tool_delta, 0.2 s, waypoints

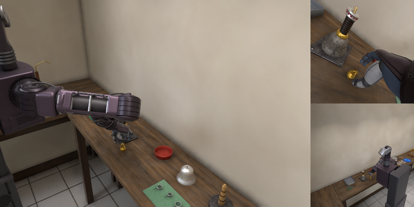R -155 704 977, 0 100 1, 90 -1 43, 50, tips 13 8 104, 20 70 105, 6 70 105, -8 34 55, -18 33 50. Base. Camera 768, 1 46 89, 100 -1 0

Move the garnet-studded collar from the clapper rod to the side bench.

R500500494500500500500t500500500i500500500m500500500r500500500l500500499
